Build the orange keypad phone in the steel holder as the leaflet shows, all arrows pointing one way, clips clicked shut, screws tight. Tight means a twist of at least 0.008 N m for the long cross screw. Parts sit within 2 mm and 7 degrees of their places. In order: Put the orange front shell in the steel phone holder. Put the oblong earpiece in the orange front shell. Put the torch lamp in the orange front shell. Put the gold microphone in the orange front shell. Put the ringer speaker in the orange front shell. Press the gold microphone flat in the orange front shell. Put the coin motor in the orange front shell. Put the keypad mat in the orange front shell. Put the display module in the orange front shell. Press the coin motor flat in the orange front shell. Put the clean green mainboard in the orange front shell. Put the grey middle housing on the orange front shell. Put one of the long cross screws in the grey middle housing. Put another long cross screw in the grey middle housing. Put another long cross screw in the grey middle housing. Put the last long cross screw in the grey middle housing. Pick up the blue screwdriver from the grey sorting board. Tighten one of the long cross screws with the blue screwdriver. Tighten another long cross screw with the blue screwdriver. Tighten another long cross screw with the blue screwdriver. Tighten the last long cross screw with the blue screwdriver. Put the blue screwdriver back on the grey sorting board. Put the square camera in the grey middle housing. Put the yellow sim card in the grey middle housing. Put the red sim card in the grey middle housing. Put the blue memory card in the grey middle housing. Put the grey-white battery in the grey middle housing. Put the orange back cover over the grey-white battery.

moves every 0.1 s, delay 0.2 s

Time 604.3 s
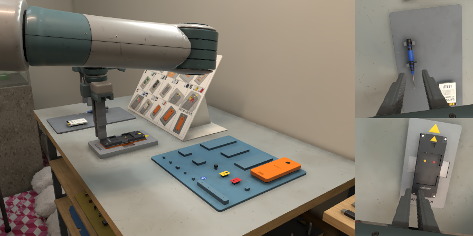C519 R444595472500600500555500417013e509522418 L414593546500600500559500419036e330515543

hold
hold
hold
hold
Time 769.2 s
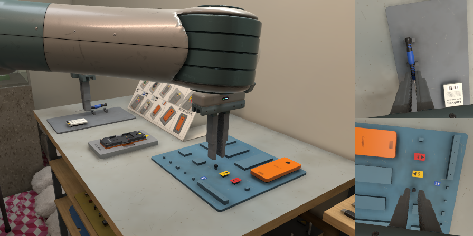C519 R527595437501600500414501449017e513516353 L412599546501600500556500417009e328515543

L499505500
L499508500
L499507500
L499506500
L498504500
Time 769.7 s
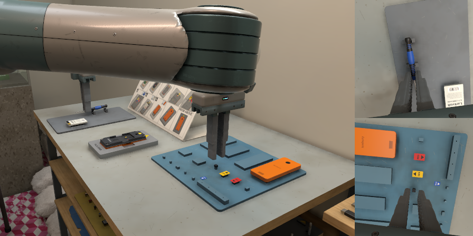C519 R527595436501600500414501449017e513516353 L412601546501600500556499417009e328517543

hold
L498500499500500500514
hold
hold
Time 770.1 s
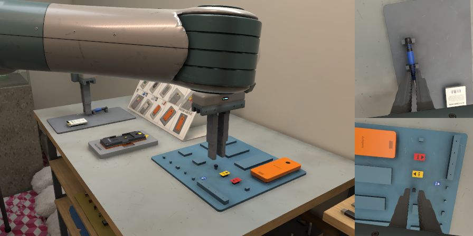C519 R527595436501600500414501449017e513516353 L412602546501600500556499417009e328517543

hold
L499498500
L499491500
L499483500
L499476500
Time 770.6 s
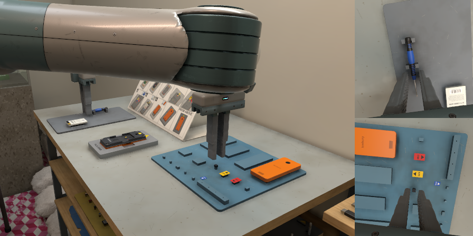C519 R527595437501600500414501449017e513516353 L412602546501600500556499417023e328517543

L498476499e501485501
L499482499
hold
hold
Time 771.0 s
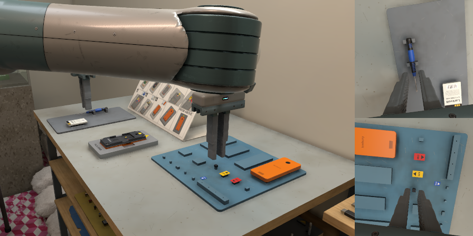C519 R527595436501600500414501449017e513516353 L412595546501600500556500417023e328512543

hold
R499498500500486500500 L497488503
R499497500500472500500 L496476506
R499497499500461500500 L492465516500499500500
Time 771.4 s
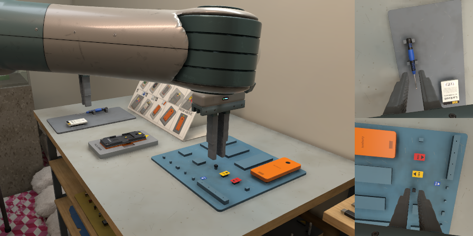C519 R527595437501600500414501448017e513516353 L412594546501600500556499417023e328511543

R498498499500457500500 L489462525
R498498499500455500500 L484464535500498500500
R498498500500455500500 L483467540
R499498500500455500500 L481472543e492486500
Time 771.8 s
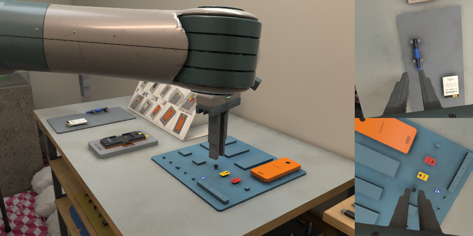C519 R527594436500600500446500416017e513517352 L410582552501600500557500418023e324506544

R499499500499455500500e502498506 L482474543500499500500
R499499500499455500500 L483477539
R499499500500455499500 L486482532
R499500500500457500500 L490488520
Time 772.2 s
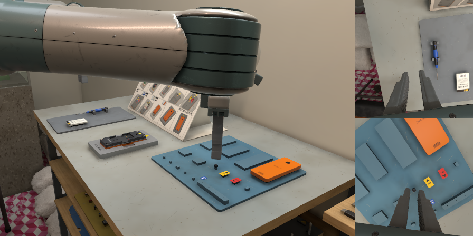C519 R527594436500600500491500400017e513517352 L405573566501600499558499418023e322502544

R499500499500461500500 L495494509
R499500500500473500500
hold
hold
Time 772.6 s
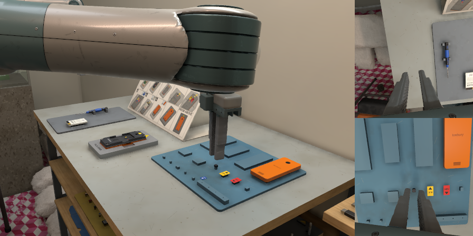C519 R527595437500600500543500410017e513516353 L401569574501600499558499419023e321500544

hold
hold
R498505499
R498512499
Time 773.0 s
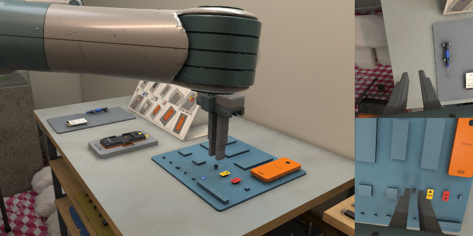C519 R527595437500600500553500415017e513516353 L401569574501600500558499419023e321500544

R499516499
R499515499
R499509500
hold
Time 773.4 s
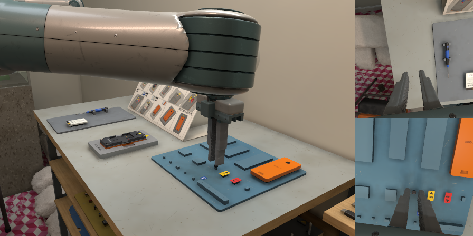C519 R527600437500600500553500415017e513518353 L401569574501600500558499419023e321500544

hold
hold
R499498499500500500497
R499498499500500500496
hold
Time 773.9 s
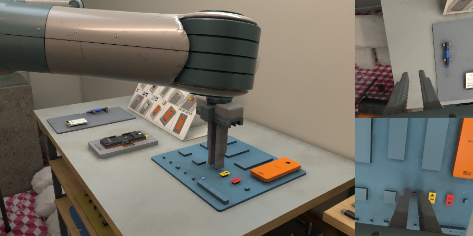C519 R527601437500600500553500415017e513518354 L401569574501600500558499419023e321500544

R499499500500500500497
hold
R499499500500500500497
hold
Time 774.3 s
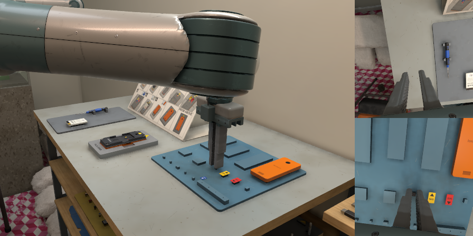C519 R527601436500600500553500415010e513518353 L401569574501600500558499419023e321500544

hold
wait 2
R498487500
R495474502
R488462508
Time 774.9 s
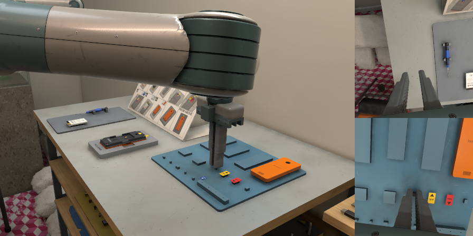C519 R527600437500600500553500415007e513518353 L401569574501600500558499419023e321500544

R478458516
R465465527e506494525
R455476535e507496534
R449488540500499500500e508497543
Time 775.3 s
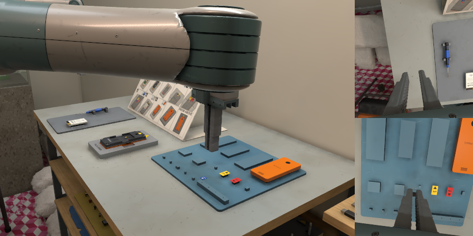C519 R523589440500600500553500415007e514516354 L401569574501600500558499419023e321500544

R446495542
R445498542500499500500
R445498543
R445498542
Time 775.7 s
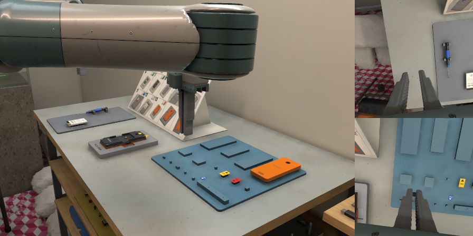C519 R503585456500600500554500416007e516515372 L401569574501600500558499419023e321500544

R445499542
R445501542500499500500
R447504541e491503563
R453511537
